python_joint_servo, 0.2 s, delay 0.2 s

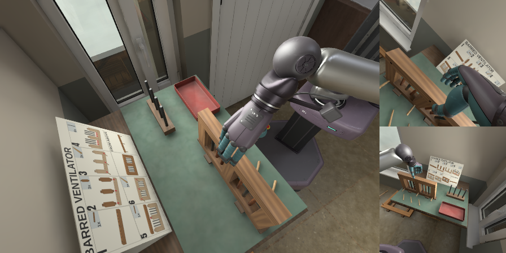R joints -40 55 -104 83 83 81 -48, 600 -68 263, 0 0 -100, 100 -3 0, 58, tips 15 10 125, 21 83 125, 4 83 125, -13 83 122, -27 83 111. Torso joints 557. Base. Camera 812 0 707, -33 -42 -85, -72 69 -6
arm.servo_j([-0.704, 0.951, -1.822, 1.443, 1.448, 1.420, -0.841])
arm.gripper.move(0.058)
arm.move_thumb(0.015, 0.010, 0.125)
arm.move_index(0.021, 0.083, 0.125)
arm.move_middle(0.004, 0.083, 0.125)
arm.move_ring(-0.013, 0.083, 0.122)
arm.move_little(-0.027, 0.083, 0.111)
torso.move(0.557)
base.move(0.000, 0.000, 0.000)

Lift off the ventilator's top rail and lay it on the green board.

arm.servo_j([-0.693, 0.953, -1.813, 1.433, 1.457, 1.412, -0.839])
arm.gripper.move(0.055)
arm.move_thumb(0.015, 0.013, 0.125)
arm.move_index(0.021, 0.082, 0.125)
arm.move_middle(0.004, 0.081, 0.125)
arm.move_little(-0.028, 0.084, 0.109)
